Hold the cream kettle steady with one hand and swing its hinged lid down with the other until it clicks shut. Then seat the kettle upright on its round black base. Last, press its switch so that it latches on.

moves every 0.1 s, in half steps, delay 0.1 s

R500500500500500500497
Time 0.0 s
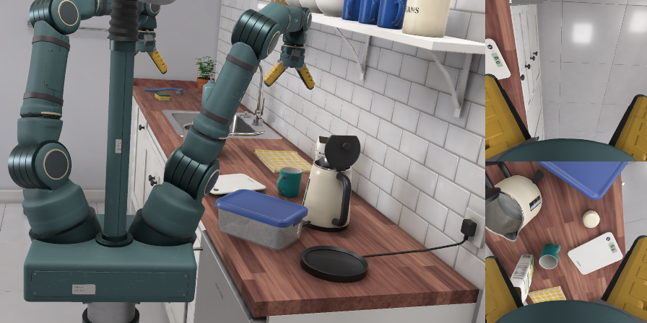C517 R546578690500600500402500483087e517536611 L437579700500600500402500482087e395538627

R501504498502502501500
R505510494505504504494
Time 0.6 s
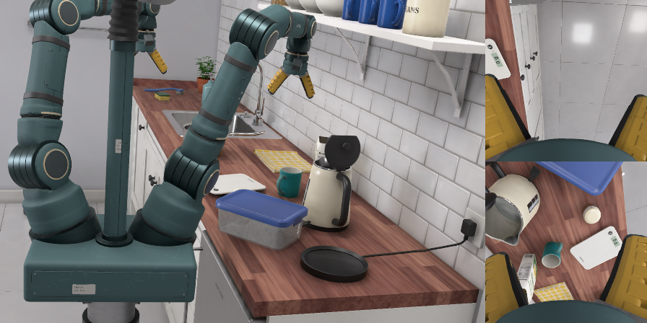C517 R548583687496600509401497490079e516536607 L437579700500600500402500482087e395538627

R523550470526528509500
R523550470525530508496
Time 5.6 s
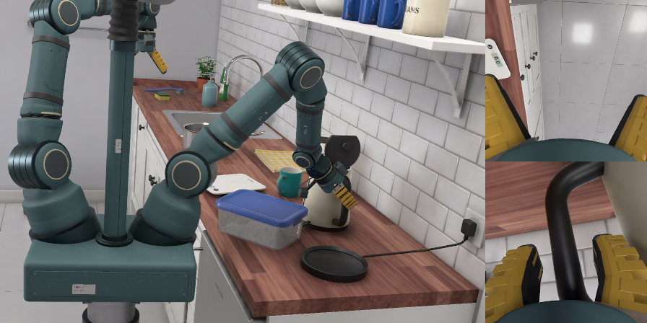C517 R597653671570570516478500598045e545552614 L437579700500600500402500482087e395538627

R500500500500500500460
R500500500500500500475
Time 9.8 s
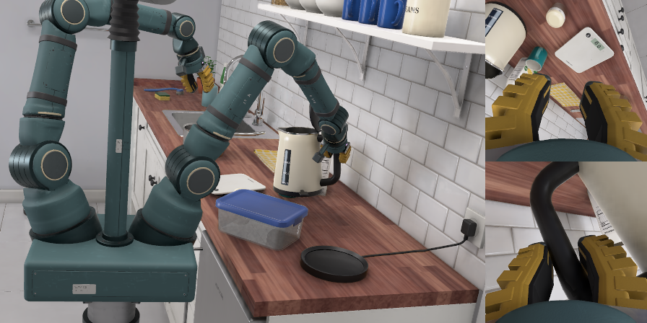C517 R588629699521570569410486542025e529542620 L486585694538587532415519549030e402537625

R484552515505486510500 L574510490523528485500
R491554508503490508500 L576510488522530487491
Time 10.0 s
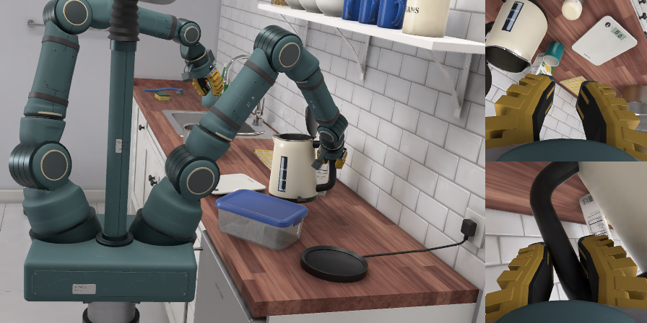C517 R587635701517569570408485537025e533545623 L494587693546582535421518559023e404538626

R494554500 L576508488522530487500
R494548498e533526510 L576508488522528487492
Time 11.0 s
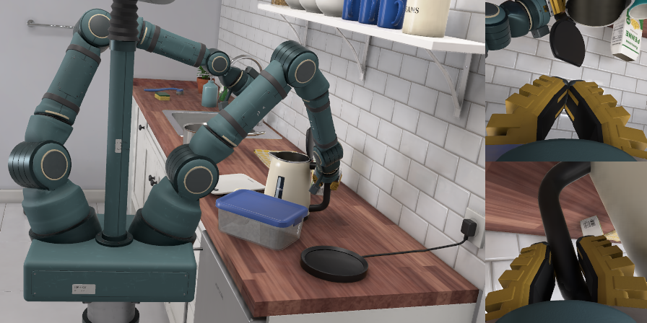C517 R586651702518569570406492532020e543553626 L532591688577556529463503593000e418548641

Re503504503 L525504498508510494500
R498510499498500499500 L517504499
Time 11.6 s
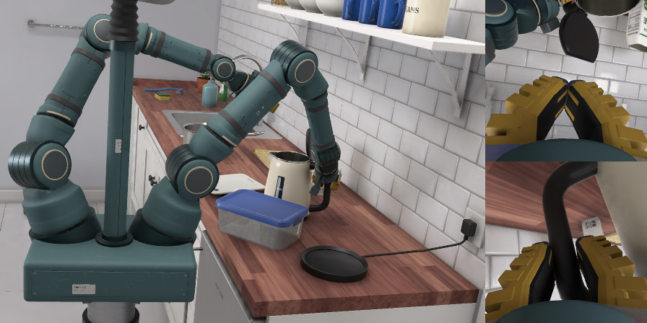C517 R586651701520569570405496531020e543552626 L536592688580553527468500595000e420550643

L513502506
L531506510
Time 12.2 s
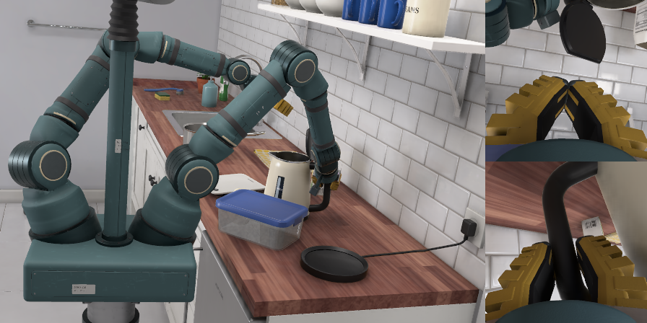C517 R586651701520569570405496531020e542552626 L551595693580553527468500595000e434560647

L591518533
L589520531
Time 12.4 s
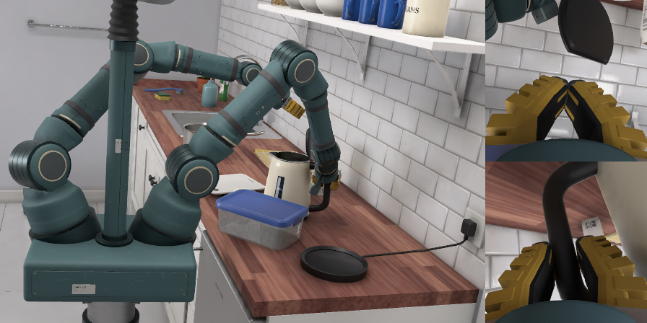C517 R586651701520569570405496531020e542552626 L560597697580553527468500595000e444568649

L577526527
L558534521
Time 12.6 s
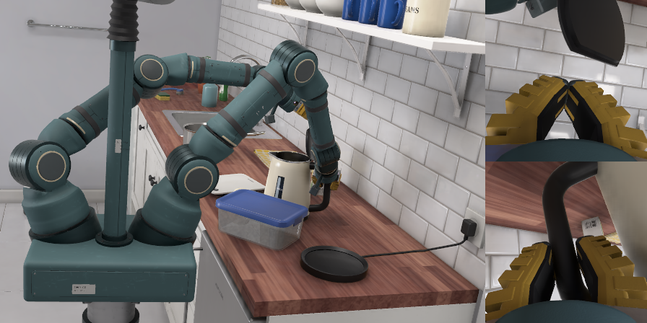C517 R586651701520569570405496531020e542552626 L569600700580553527468500595000e454579649

L525536514
L499538510
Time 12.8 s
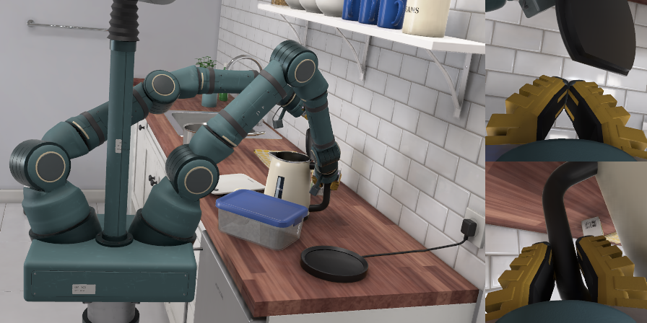C517 R586651701520569570405496531020e542552626 L572604701580553527468500595000e459585648

L477528512
L463522516
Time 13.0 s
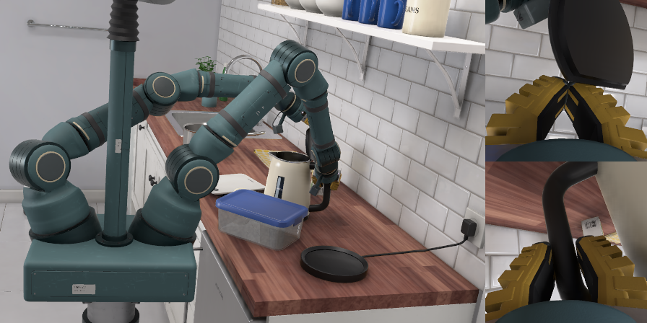C517 R586651701520569570405496531020e542552626 L571606702580553527468500595000e458584649

L459526520
L460522529
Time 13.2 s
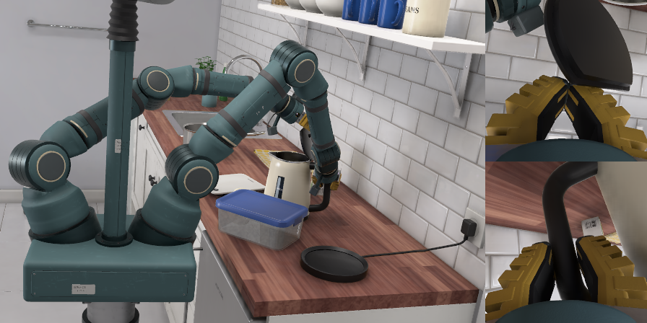C517 R586651701520569570405496531020e543552626 L567608703580553528468500595000e453581651

L461522533
L463530534
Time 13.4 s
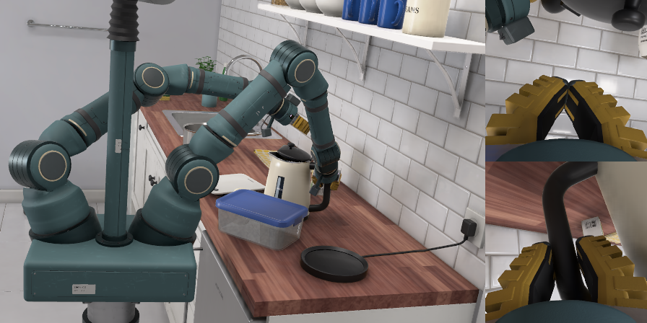C517 R586651701520569570405496531020e543552626 L562611707580553528468500595000e448580655

L468538528
L475538520
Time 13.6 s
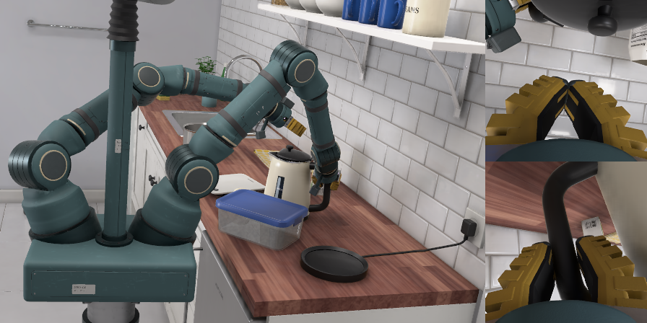C517 R586651701520569570405496531020e542552626 L558615710580553527468500595000e444581658

L484538515
L492534509
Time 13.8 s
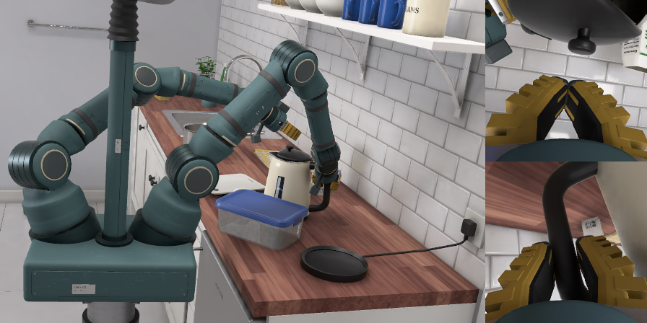C517 R586651701520569570405496531020e543552626 L556619712580553527468500595000e443582659

L496530505
L499524502
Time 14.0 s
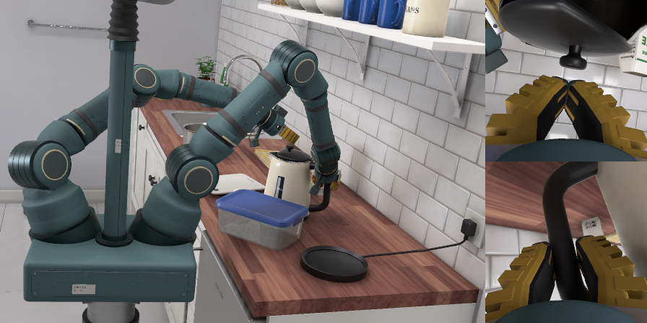C517 R586651701520569570405496531020e542552626 L556622712580553527468500595000e442583660

L500520503
L502518501
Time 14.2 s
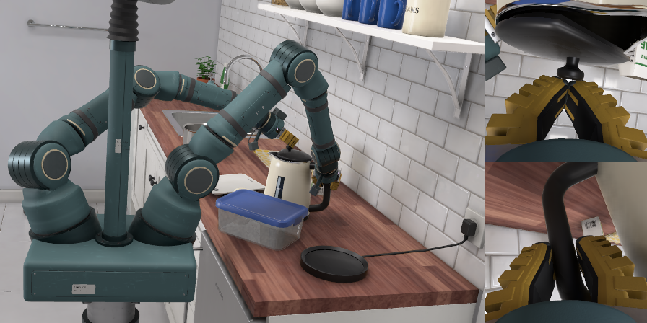C517 R586651701520569570405496531020e543552626 L555623713581552528468500595000e442583661

L502520501
L502520501
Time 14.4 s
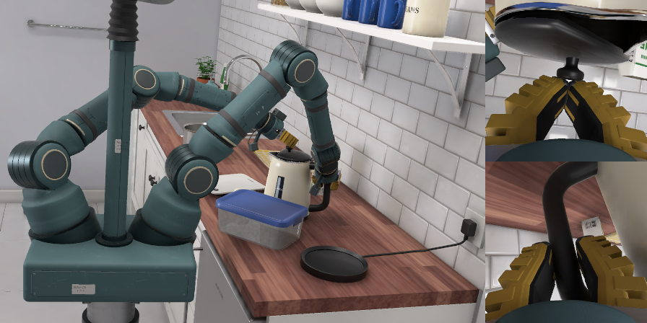C517 R586651701520569570405496531020e543552626 L555624713581552528468500595000e442583661

L503518500
hold
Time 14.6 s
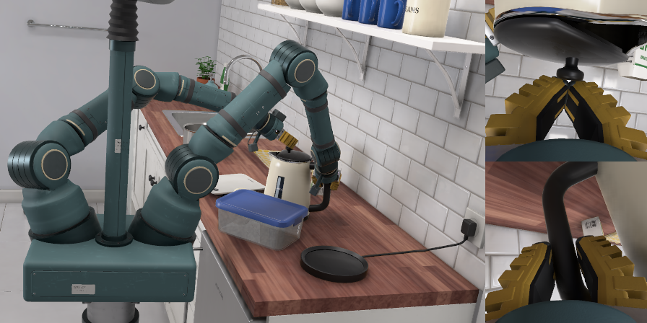C517 R586651701520569570405496531020e543552626 L555624713581552528467500595000e442583661

hold
L500508500
L494496498
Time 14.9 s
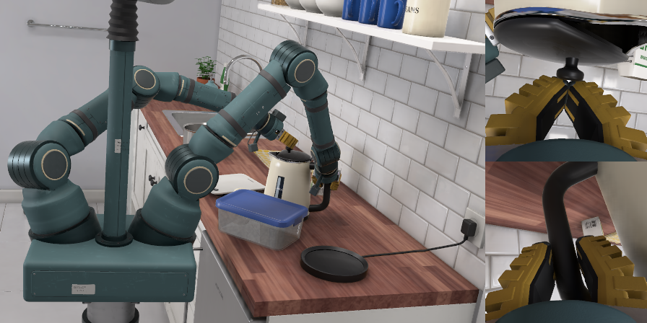C517 R586651701520569570405496531020e543552626 L555624713581552528468500595000e442583661

L482478493
L465458489
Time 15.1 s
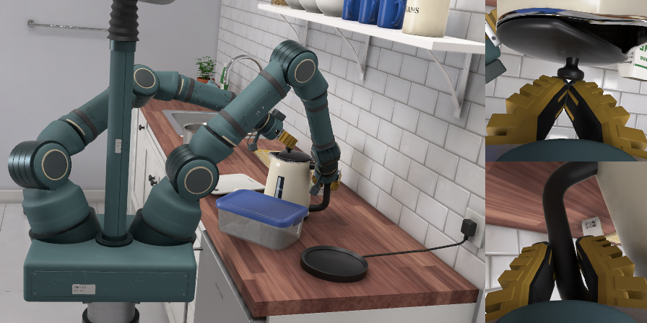C517 R586651701520569570405496531020e542552626 L554622712580553527468500595000e440581661

R498508499500500503500 L445448482
R498506499500500506500 L429450479500502500512
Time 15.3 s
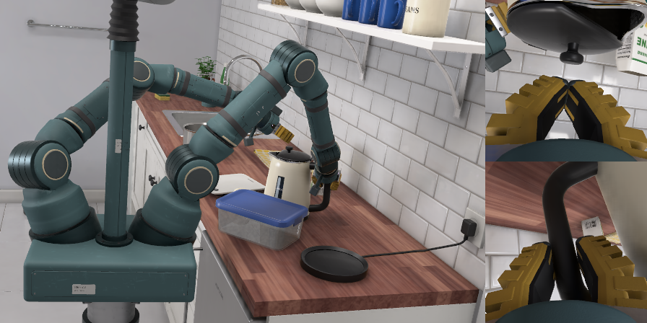C517 R586651701520569570405496531020e543552626 L548617710580553528468500595000e435574660

R498504499501502508500 L424456475500504503500
R500502500502504510500 L426466476499508504525
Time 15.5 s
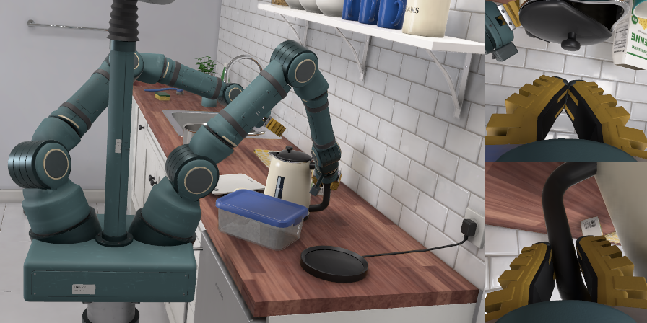C517 R586651701519569570405495531020e543552626 L540612707580553527469499595002e427568659

R500496500502504513500 L440474478499516507500
R502488501503504515500 L456484486501524511514
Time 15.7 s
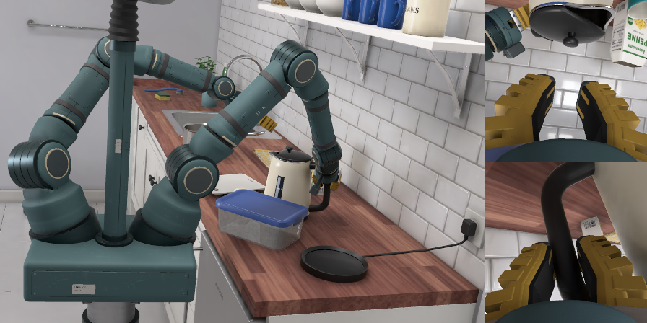C517 R586651701518569570406492532020e543553626 L533609705580555523473499596027e419565659

R506478502504504517500 L472488489501530514500
R510464501505504515500 L481492492501532514511
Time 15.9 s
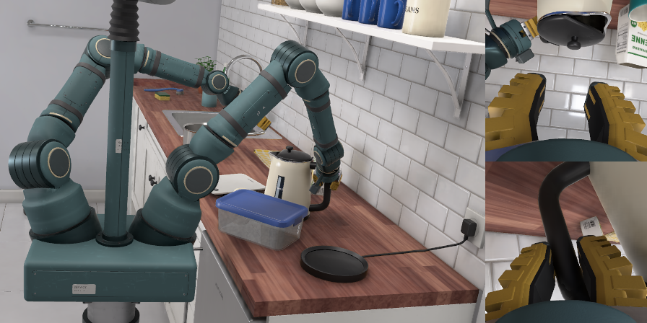C517 R587650702515570570407487533021e542552625 L530608704580559515483497599039e415567662

R514448499 L482492493501534514500
R514438499505500507500 L482494493503536515511
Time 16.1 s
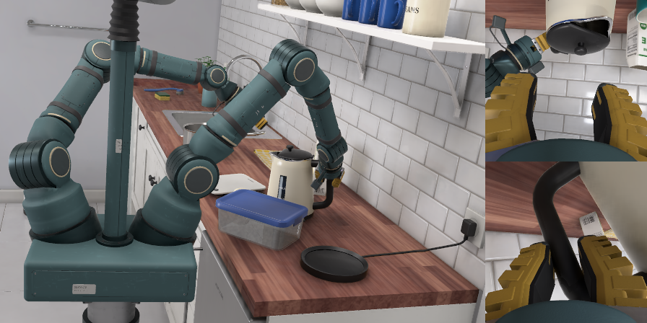C517 R588645702514570570407485534023e541551625 L528607703578563506496496600051e414571665

R512428492 L482494493503536515500
R511422481 L482492493501534514511
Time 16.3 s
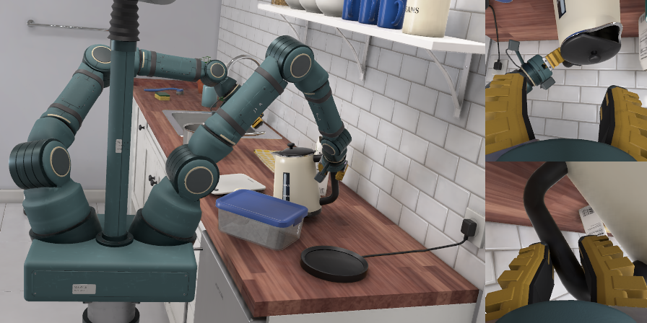C517 R590639702514570571407484534024e538548624 L526607703574567497509495599063e414574667

R513418464503500505500 L481492492500534516500
R514436449493498502500 L484494491501534517512
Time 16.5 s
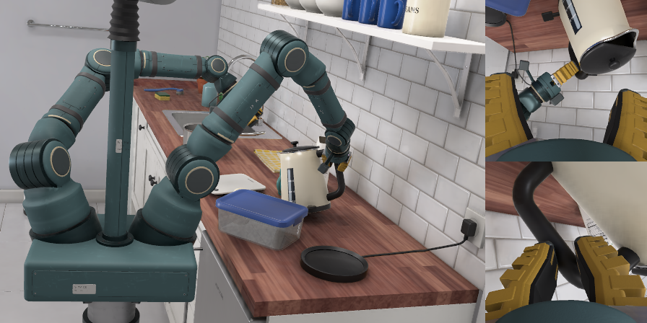C517 R591629698513569571407483533000e533544621 L524606702569571488522496598075e416576668

R519464447 L488496495501530514500
R513486469 L494498498501518508500
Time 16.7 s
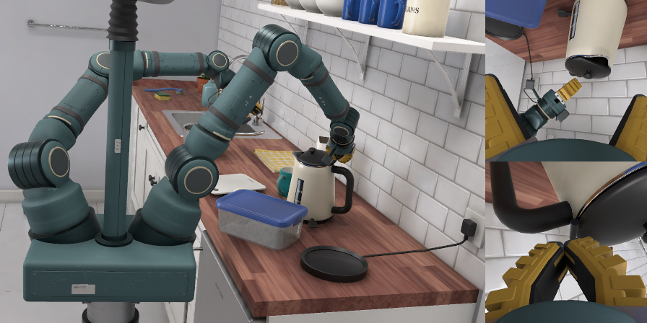C517 R593625693513571569407485533000e530542619 L523605701564575480533497594087e420578668

R505498488500500503500 L498500499
hold
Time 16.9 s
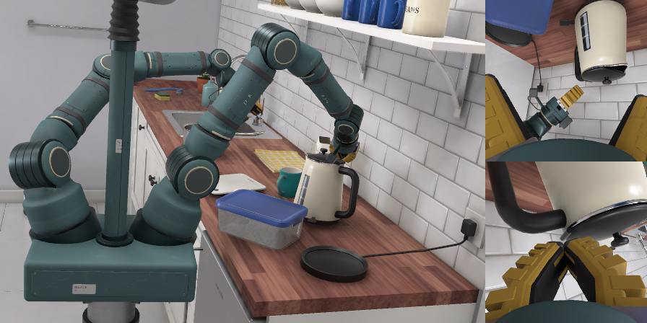C517 R593625691512572569407484533000e529542619 L523605701562576479536497593087e421578668

hold
R500502500
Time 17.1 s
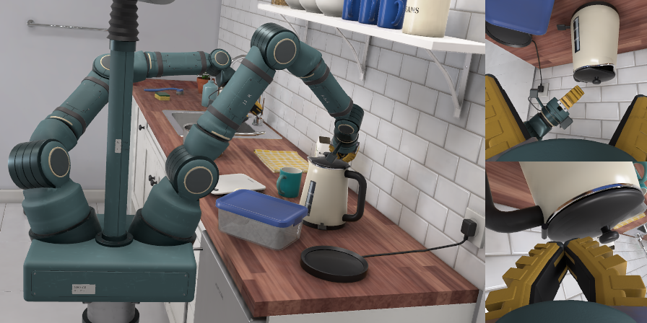C517 R593625691512572569407484533000e530542619 L523605701562576479536497593087e421578668

hold
hold
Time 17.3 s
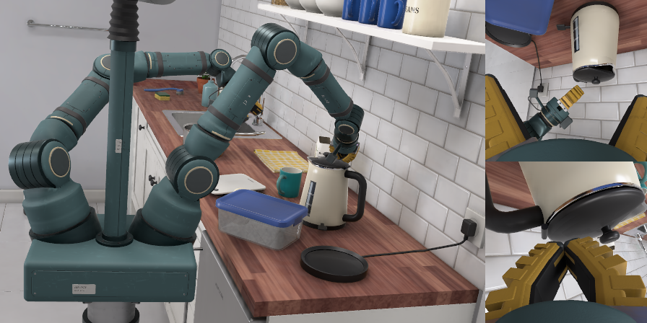C517 R593625691512572569407483533000e530542619 L523605701562576479535497593087e421578668

hold
hold
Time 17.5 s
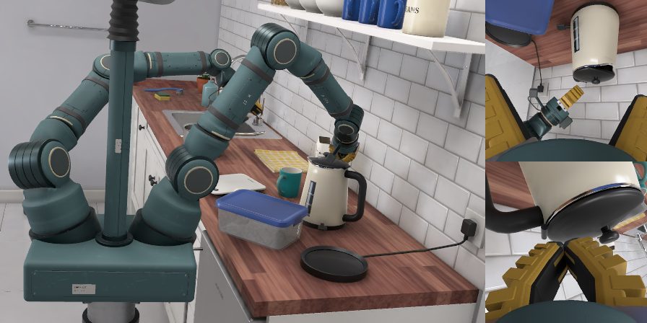C517 R593625691512572569407483533000e530542619 L523605701562576479535497593087e421578668

hold
hold
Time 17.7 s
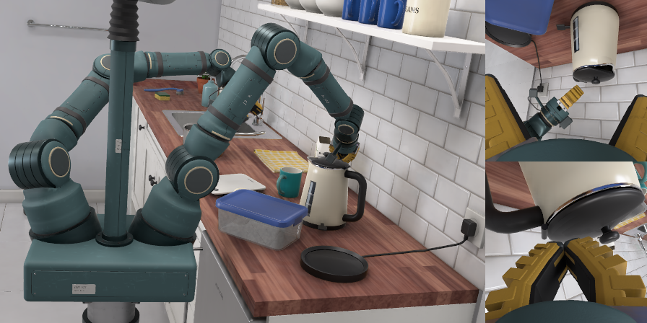C517 R593625691512572569407483533000e530542619 L523605701562576479535497593087e421578668

hold
hold
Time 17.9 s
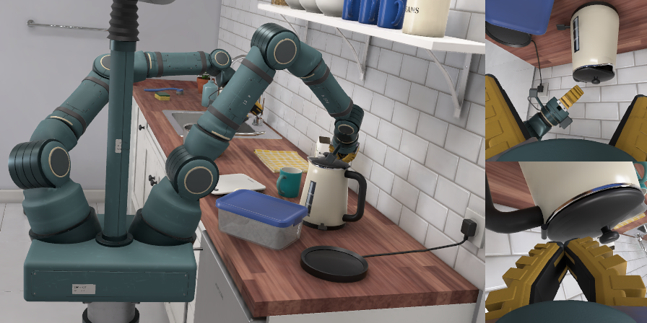C517 R593625691512572569407484533000e530542619 L523605701562576479535497593087e421578668

hold
hold
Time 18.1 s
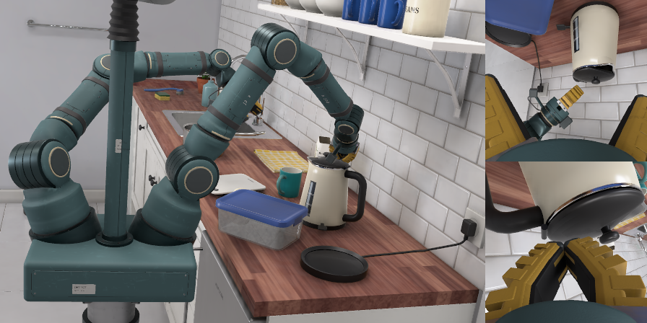C517 R593625691512572569407483533000e530542619 L523605701562576479535497593087e421578668

hold
hold
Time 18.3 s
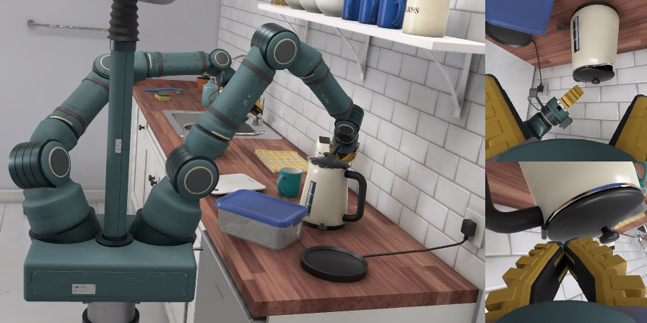C517 R593625691512572569407484533000e530542619 L523605701562576479535497593087e421578668

hold
hold
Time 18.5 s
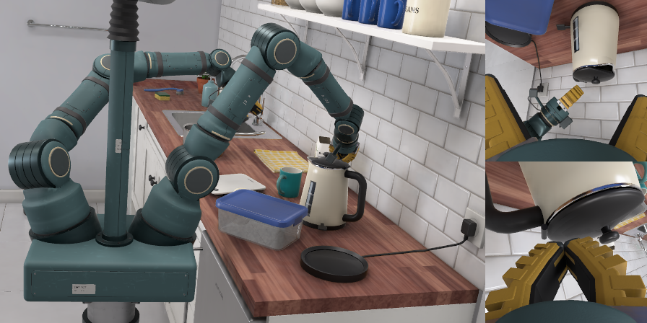C517 R593625691512572569407484533000e530542619 L523605701562576479535497593087e421578668

R502500494500502497512
R503504487500506497523
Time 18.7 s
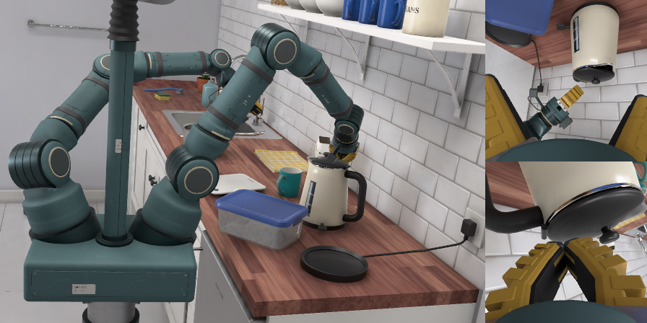C517 R593625691513571569407484534000e529542619 L523605701562576479535497593087e421578668

R505508475500512494500
R509510468501518490535
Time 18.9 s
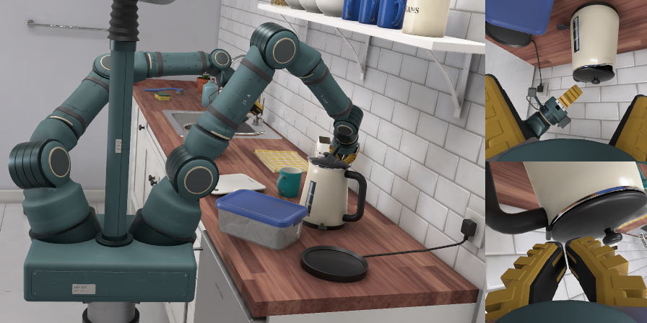C517 R594625689517571568408486537023e528541618 L523605701562576479535497593087e421578668

R514516459500522487500
R516524456500524487509
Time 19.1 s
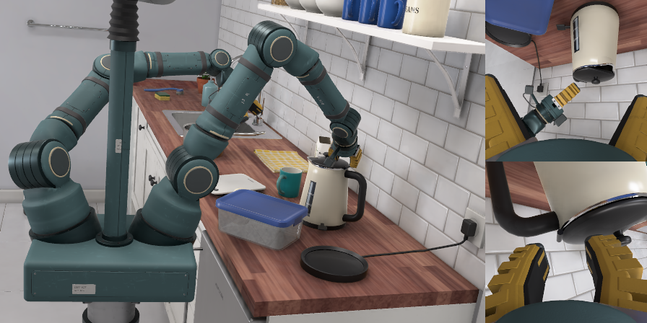C517 R595627684525570567411490544037e527541617 L523605701562576479535497593087e421578668

R518532457500524487500
R520538462500524487500
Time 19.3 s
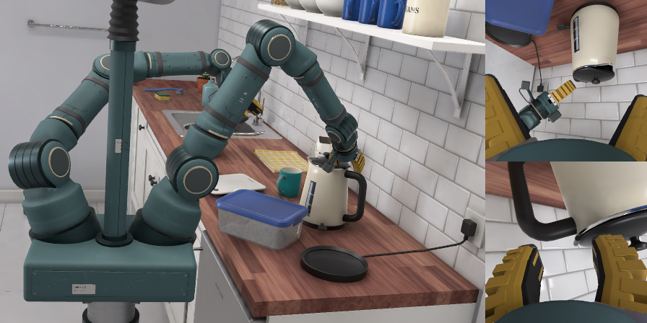C517 R597630680534569564415494552047e526540617 L523605701562576479535497593087e421578668

R519538469499522489500
R518534473499518492500
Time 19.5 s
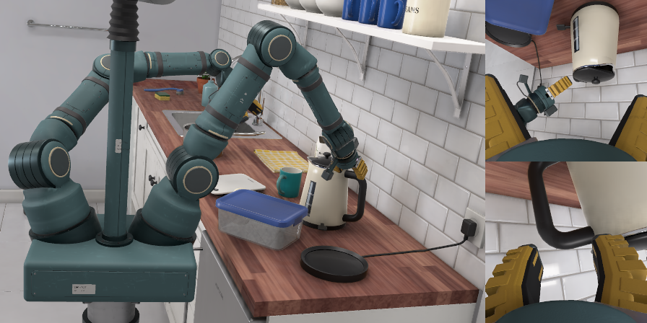C517 R599634676542567561419497559047e528541617 L523605701562576479535497593087e421578668

R514524480501514493500
R509516487500510494500
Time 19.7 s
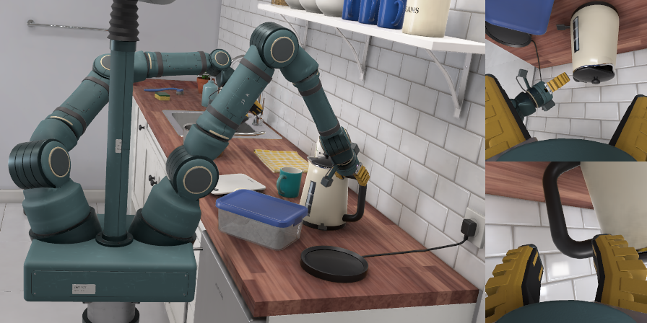C517 R601637674547566559422499563047e529542617 L523605701562576479535497593087e421578668

hold
hold
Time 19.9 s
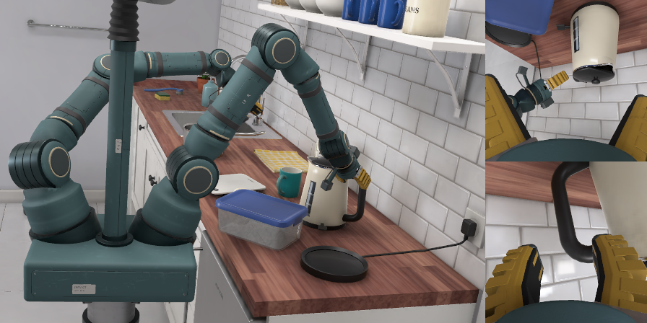C517 R601638673548566558423500564047e530542618 L523605701562576479535497593087e421578668

hold
hold
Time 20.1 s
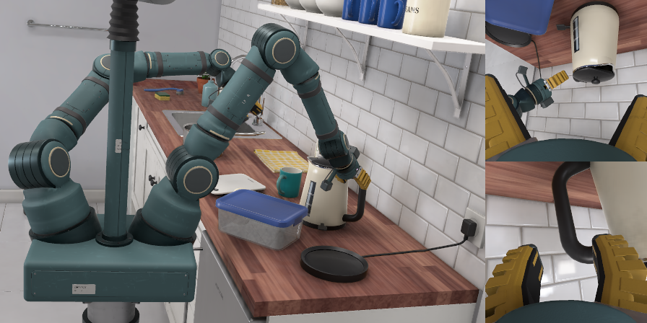C517 R601638673548566558423500564047e530542618 L523605701562576479535497593087e421578668

hold
R500498503
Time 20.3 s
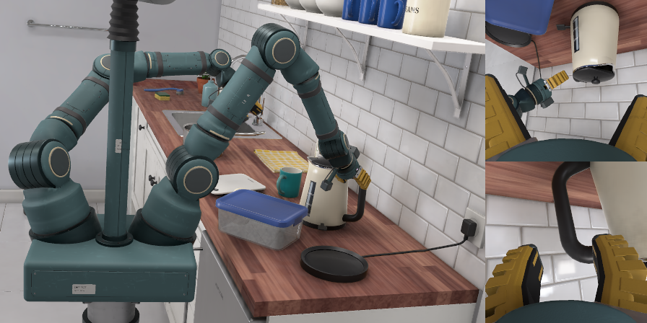C517 R601638673548566558423500564047e530542618 L523605701562576479535497593087e421578668

hold
hold
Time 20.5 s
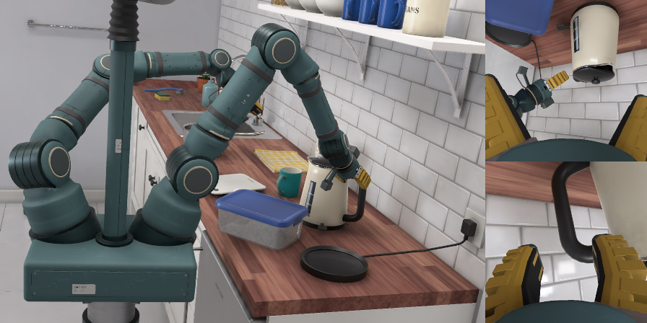C517 R601638674548566558423500564047e530542618 L523605701562576479535497593087e421578668

hold
R505506504
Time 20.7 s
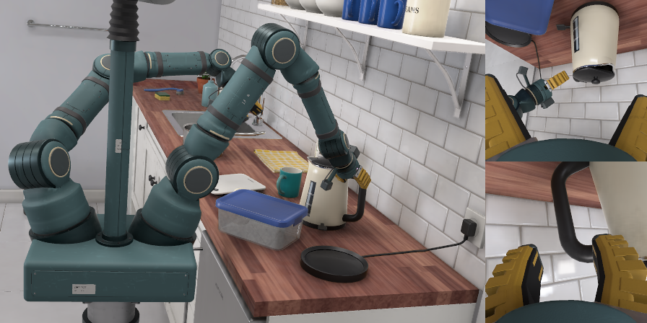C517 R601638674548566558423500564047e529542618 L523605701562576479535497593087e421578668

R511514512
R519524521
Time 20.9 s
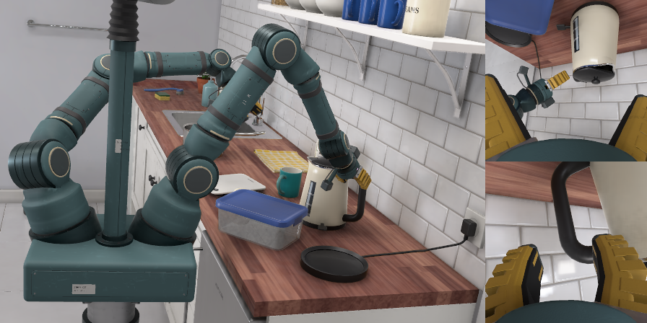C517 R602639675548566558423500564047e531543618 L523605701562576479535497593087e421578668

R525532529
R527534531
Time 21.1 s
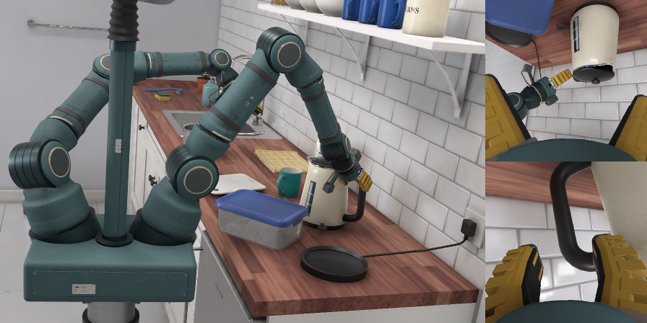C517 R604642678548566558423500564047e535546620 L523605701562576479535497593087e421578668

R525532529
R522528524
